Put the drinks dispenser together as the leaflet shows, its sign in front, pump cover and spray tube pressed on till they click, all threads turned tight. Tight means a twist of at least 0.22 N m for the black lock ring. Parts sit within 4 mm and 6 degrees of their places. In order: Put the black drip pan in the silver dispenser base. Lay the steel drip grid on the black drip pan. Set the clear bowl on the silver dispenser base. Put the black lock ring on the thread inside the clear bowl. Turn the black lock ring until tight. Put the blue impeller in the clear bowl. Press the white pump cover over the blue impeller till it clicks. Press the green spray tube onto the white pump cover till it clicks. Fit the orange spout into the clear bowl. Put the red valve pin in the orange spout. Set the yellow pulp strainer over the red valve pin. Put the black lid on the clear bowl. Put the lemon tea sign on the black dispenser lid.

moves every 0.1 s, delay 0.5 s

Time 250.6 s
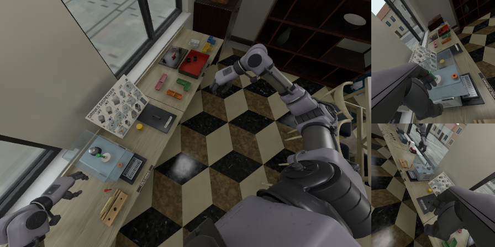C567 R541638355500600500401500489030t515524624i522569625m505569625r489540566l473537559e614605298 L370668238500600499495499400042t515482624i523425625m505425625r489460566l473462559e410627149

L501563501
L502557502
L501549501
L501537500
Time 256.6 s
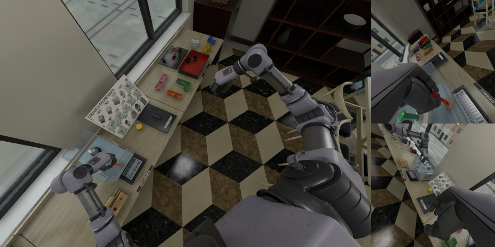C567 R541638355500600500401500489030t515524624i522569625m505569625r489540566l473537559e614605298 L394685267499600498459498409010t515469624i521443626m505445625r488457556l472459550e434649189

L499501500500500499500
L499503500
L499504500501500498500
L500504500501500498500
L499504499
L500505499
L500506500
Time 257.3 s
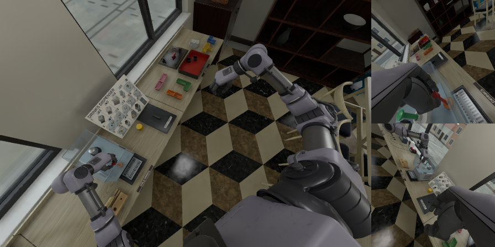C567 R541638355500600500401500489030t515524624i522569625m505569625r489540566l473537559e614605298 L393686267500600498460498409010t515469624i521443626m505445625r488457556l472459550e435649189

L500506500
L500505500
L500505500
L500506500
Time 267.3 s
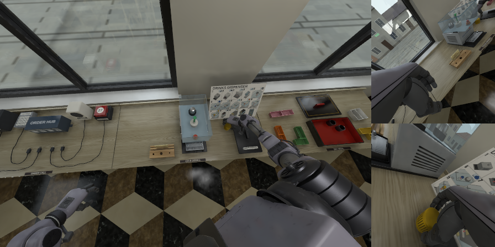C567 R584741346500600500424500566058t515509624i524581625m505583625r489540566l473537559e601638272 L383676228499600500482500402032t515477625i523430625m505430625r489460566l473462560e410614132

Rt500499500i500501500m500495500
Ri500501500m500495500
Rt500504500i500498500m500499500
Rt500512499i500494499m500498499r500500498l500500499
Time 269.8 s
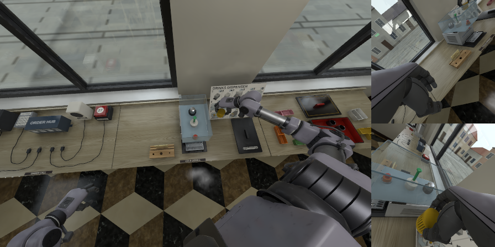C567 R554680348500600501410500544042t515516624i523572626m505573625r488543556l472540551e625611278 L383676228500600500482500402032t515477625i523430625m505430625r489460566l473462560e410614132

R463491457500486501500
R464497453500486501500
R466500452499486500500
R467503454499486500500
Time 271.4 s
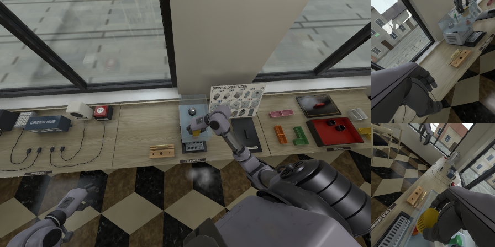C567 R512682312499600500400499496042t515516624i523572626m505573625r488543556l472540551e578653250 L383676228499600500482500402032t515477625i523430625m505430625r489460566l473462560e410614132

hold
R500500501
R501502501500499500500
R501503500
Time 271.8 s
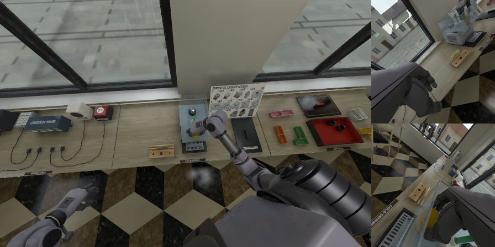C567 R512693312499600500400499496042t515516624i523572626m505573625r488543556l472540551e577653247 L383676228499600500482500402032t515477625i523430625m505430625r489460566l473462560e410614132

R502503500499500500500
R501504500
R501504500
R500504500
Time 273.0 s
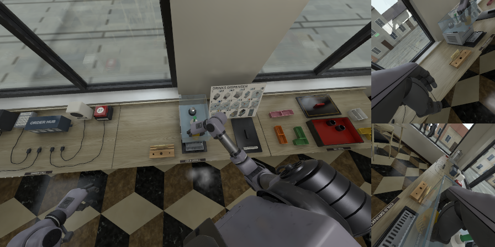C567 R513698312499600500400499496042t515516624i523572626m505573625r488543556l472540551e577653247 L383676228499600500482500402032t515477625i523430625m505430625r489460566l473462560e410614132

hold
Rt501508499i500496499m500496499
Rt499500500i500499500m500499500
Rt500499500i500501500m500501500
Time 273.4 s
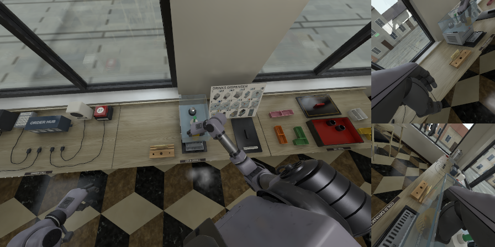C567 R513700312499600500400499496042t515516624i523572626m505573625r488543556l472540551e577653247 L383676228499600500482500402032t515477625i523430625m505430625r489460566l473462560e410614132

hold
Rt501500500i500501500m500501500
R500498500t500499500i500501500m500501500
R500486500t500496500i501505500m500505500
R500472500t500493500i501510500m500509500r500498505l500499504
R500456501i501510500m500509500r500499505
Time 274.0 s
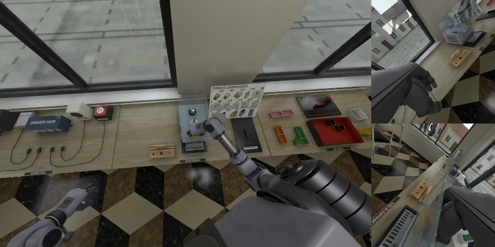C567 R513700312499600500400499496045t515514624i523573626m505574626r488543556l472540551e577653247 L383676228500600500482500402032t515477625i523430625m505430625r489460566l473462560e410614132

R501447502500501500500t500497500m500506500r500500506l500499504
R507445508500506500500t500501500r500499505l500499504
R514452515499512500500t500501500r500499505l500499504
R524470526499521500500r500499503
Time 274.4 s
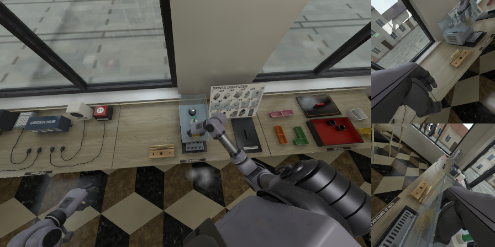C567 R513697312499600500400499496048t515512624i523575626m505576626r488543556l472540551e577653247 L383676228499600500482500402032t515477625i523430625m505430625r489460566l473462560e410614132

R532488535499529500500l500499502
R536498538500532500500
R536501539500532500500
R536501539500532500500
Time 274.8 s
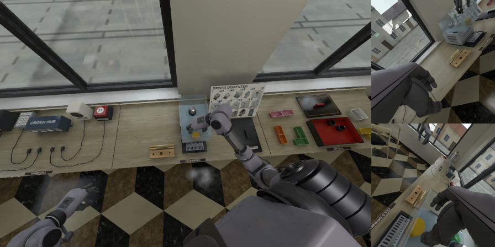C567 R514676314499600500400499500063t515507624i524585626m505585626r489541563l473539556e583651254 L383676228499600500482500402032t515477625i523430625m505430625r489460566l473462560e410614132

R537501540501532500500
R537501539501532500500
R536502539501532500500
R537502539501532499500
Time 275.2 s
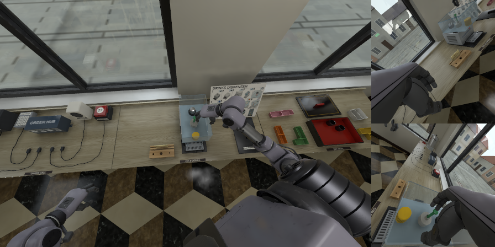C567 R526668327500600499407500537062t515508624i524585626m505585626r489540565l473537559e605638264 L383676228500600500482500402032t515477625i523430625m505430625r489460566l473462560e410614132

R537502539500533499500
R538506533500533499500
R539512524501533499500
R541524506501531499500
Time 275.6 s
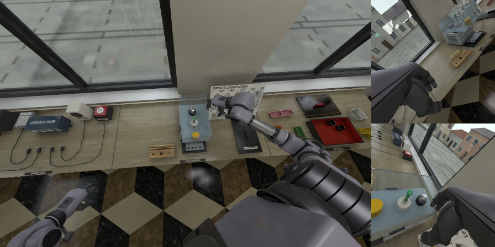C567 R541668343499600499434500575062t515508624i524585626m505585626r489540565l473537560e618625270 L383676228500600500482500402032t515477625i523430625m505430625r489460566l473462560e410614132

R542536491500530499500
R541542481500529499500
R540543477500529499500
R541543475500528499500
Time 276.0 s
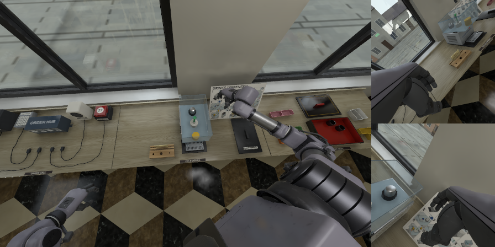C567 R556669359499600499475500597062t515508624i524585626m505585626r489540565l473537560e618623274 L383676228500600500482500402032t515477625i523430625m505430625r489460566l473462560e410614132

R540542476500528499500
R539541477500527499500
R539541477500527500500
R538541477500527500500
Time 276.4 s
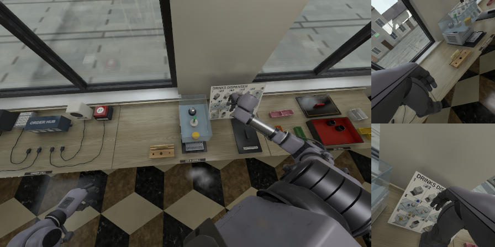C567 R573681358499600500519500598062t515508624i524585626m505585626r489540566l473537560e618627267 L383676228500600500482500402032t515477625i523430625m505430625r489460566l473462560e410614132

R538541477500527499500
R538541477500528499500
R537539478500527500500
R535536480500524500500
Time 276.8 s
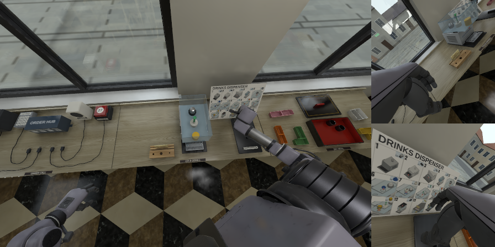C567 R591700347500600500558500582062t515508624i524585626m505585626r489540566l473537560e616633256 L383676228499600500482500402032t515477625i523430625m505430625r489460566l473462560e410614132

R529530483500520499500
R523524486500516499500
R516517490499512500500
R509509495499507500500
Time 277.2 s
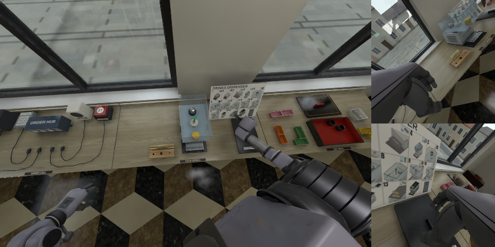C567 R607717337500600500585500552062t515508624i524585626m505585626r489540566l473537560e611637252 L383676228499600500482500402032t515477625i523430625m505430625r489460566l473462560e410614132

hold
hold
hold
R499509500t500502500m500498500
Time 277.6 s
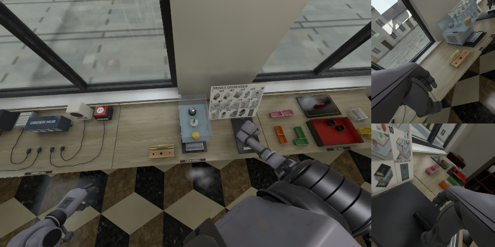C567 R620731330500600500597500523062t515508624i524585626m505585626r489540566l473537560e606641253 L383676228499600500482500402032t515477625i523430625m505430625r489460566l473462560e410614132

R497518499501499499500t500505500i500497500m500495500
R496521499m500495500
R499519499t500505500m500495500
R501514500500500500500t500504500i500497500m500495500
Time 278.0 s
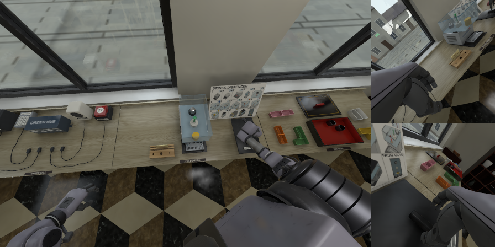C567 R622733328500600500599500517062t515508624i524585626m505585626r489540566l473537560e604642254 L383676228499600500482500402032t515477625i523430625m505430625r489460566l473462560e410614132

R500510500t500504500i500496500m500494500
Rt500504500i500496500m500494500
R500502500t500504500i500495500m500494500
Rt500504500i499494500m500494500
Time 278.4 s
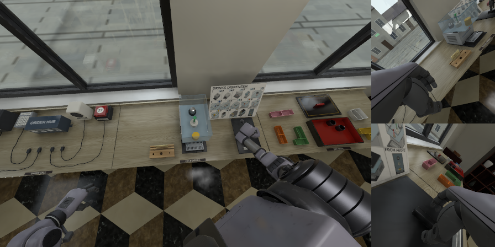C567 R622739328500600500598500518055t515512624i524583626m505581626r489540566l473537560e599645256 L383676228499600500482500402032t515477625i523430625m505430625r489460566l473462560e410614132

R500500500t500504500i499494500m500494500
Rt500504500i499493500m500494500
Rt500504500i499493500m500494500
Rt500504500i499493500m500494500
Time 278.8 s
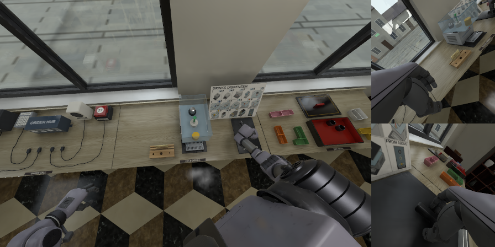C567 R622744328500600500598500518045t515516624i523579626m505574626r489540566l473537560e594646258 L383676228499600500482500402032t515477625i523430625m505430625r489460566l473462560e410614132

Rt500505500i499492500m500494500
Rt500505500i499492500m500494500
Rt500505500i499492499m500499499
Rt500505500i499492499
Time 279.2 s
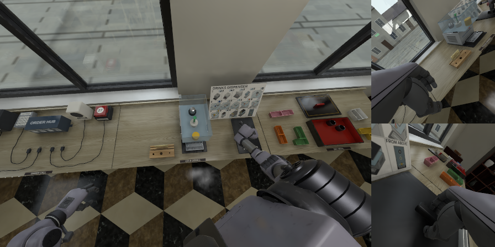C567 R622744328500600500598500518033t515521625i523572626m505567626r489540566l473537560e594646258 L383676228499600500482500402032t515477625i523430625m505430625r489460566l473462560e410614132

Rt500505500i500497500
Rt500507498i500495498m500495499
Rt502520493i499489495m500489496r500500498l500500498
Rt503530487i499483492m500485493r500500497
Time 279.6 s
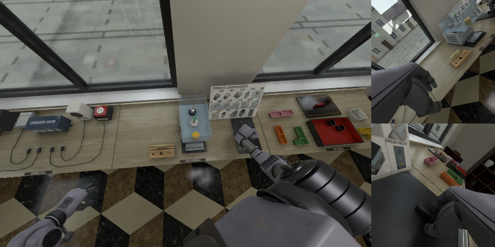C567 R622744328500600500598499518020t515526625i522562626m505560626r489540566l473537560e594646258 L383676228500600500482500402032t515477625i523430625m505430625r489460566l473462560e410614132

Rt504533486i498482492m500486493l500500497
Ri498481493m500485493r500500497
Ri498481492r500500497l500500498
Rt504532486l500500498
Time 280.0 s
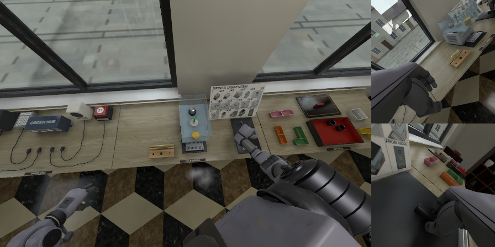C567 R622744328500600500598500518015t515529625i522559626m505559625r489540566l473537560e594646258 L383676228499600500482500402032t515477625i523430625m505430625r489460566l473462560e410614132

Rr500501497l500500498
R500499500
R500495500r500501497l500501498
R500490501
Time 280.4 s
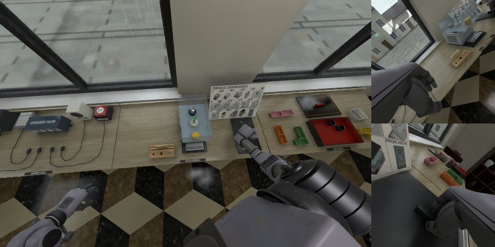C567 R622744328500600500598500518012t515531624i521558625m505557624r489540562l473537556e594646258 L383676228500600500482500402032t515477625i523430625m505430625r489460566l473462560e410614132

R501482501
R501476501m500485492r500501499l500501498
R501467500
R500460501
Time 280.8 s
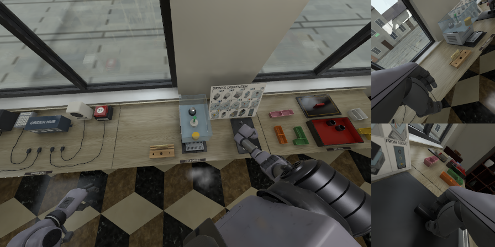C567 R622744328500600500598500518012t515531624i521558626m505557625r488541559l473537554e594646258 L383676228499600500482500402032t515477625i523430625m505430625r489460566l473462560e410614132

R500460501
R500467500l500501500
R500480500
R500493500
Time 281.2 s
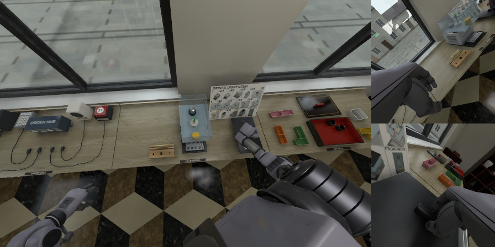C567 R622738328501600500598499518012t515531624i521558626m505557625r488542557l473538552e600644255 L383676228500600500482500402032t515477625i523430625m505430625r489460566l473462560e410614132

hold
hold
hold
hold
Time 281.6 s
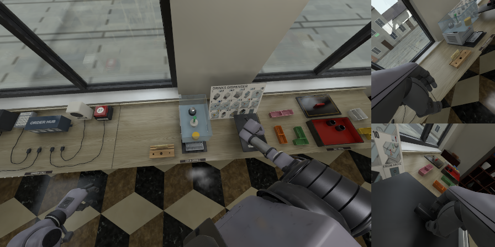C567 R621722328501600500598499518012t515531624i521558626m505557625r488543556l472539551e613635252 L383676228500600500482500402032t515477625i523430625m505430625r489460566l473462560e410614132

R501499501
hold
R501499501
hold
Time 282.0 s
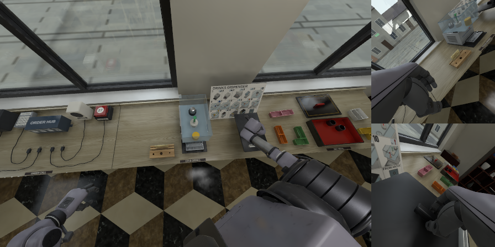C567 R621720328500600500598500518012t515531624i521558626m505557625r488543556l472540551e615634252 L383676228500600500482500402032t515477625i523430625m505430625r489460566l473462560e410614132

hold
B500502499
B501507496
B502515491
B504524486
B505532481
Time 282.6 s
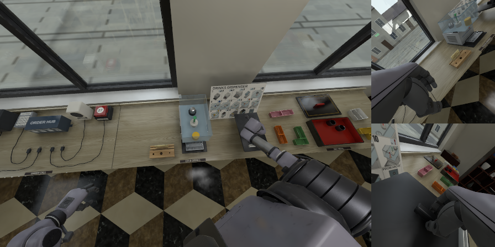C567 R622720328500600500598500518012t515531624i521558626m505557625r488543556l472540551e615634252 L383676228499600500482500402032t515477625i523430625m505430625r489460566l473462560e410614132

R499500500 B507539477
B508547473
B509553470
B510558466
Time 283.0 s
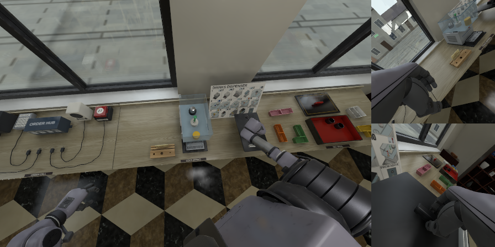C567 R622720328500600500598500518012t515531624i521558626m505557625r488543556l472540551e615634253 L383676228500600500482500402032t515477625i523430625m505430625r489460566l473462560e412614132

B511562463
B512566461
B512568460
B513570459
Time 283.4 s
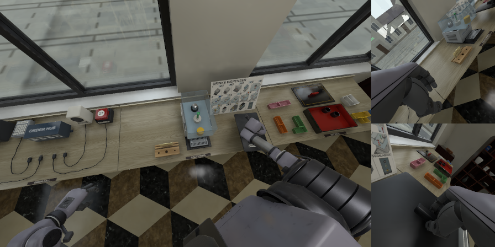C567 R622720328500600500598500518012t515531624i521558626m505557625r488543556l472540551e617634255 L383676228499600500482500402032t515477625i523430625m505430625r489460566l473462560e414614132

B513570459
B513570459
B512568460
B512567460
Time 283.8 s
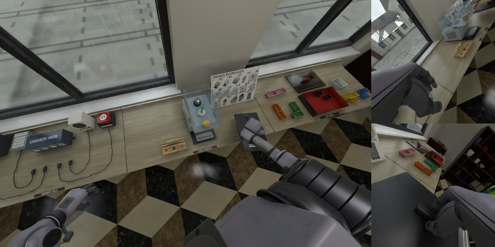C567 R622720328500600500598500518012t515531624i521558626m505557625r488543556l472540551e617634255 L383676228499600500482500402032t515477625i523430625m505430625r489460566l473462560e415614132

B512564462
B511559466
B510555468
B508549472
